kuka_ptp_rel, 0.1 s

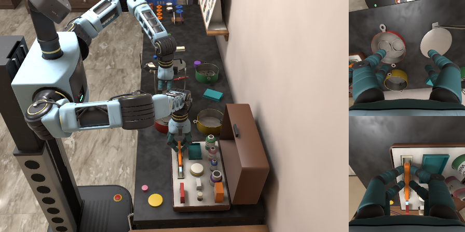R joints 106 13 -126 90 105 -67 68, 471 -75 64, 0 -14 -99, 100 -1 0, 7, tips 18 -11 131, 19 12 131, -19 12 131, -19 -11 131. L joints 120 46 -126 115 -76 70 142, 427 180 144, 0 0 -100, 14 99 0, 83, tips 19 50 131, 19 -50 131, -19 -50 131, -19 50 131. Torso joints 709. Base. Camera 412 -935 1013, 3 74 -68, 100 -4 0

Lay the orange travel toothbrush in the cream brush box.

R: PTP_REL {A1 -0.25, A2 0.33, A3 -0.01, A4 0.11, A5 -0.14, A6 0.49, A7 -0.13}
R: GRIP(0.0)
L: GRIP(83.6)
